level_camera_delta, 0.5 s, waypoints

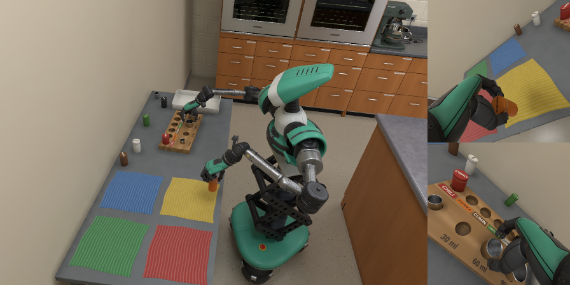R -75 1115 1613, 1 100 0, -100 1 4, 53, tips 15 12 124, 24 81 125, 7 81 125, -10 41 66, -22 39 60. L 63 1008 1006, 1 100 0, 100 -1 -1, 33, tips 15 -20 124, 24 -67 125, 6 -68 125, -10 -43 56, -22 -42 51. Base. Camera 1190, 4 62 78, 100 -7 0

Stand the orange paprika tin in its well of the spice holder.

R471434483500510500501t500500500i500500500m500500500r500500500l500500500 L500500500500500500485t501482496i499507498m500510497r501501500l500500500
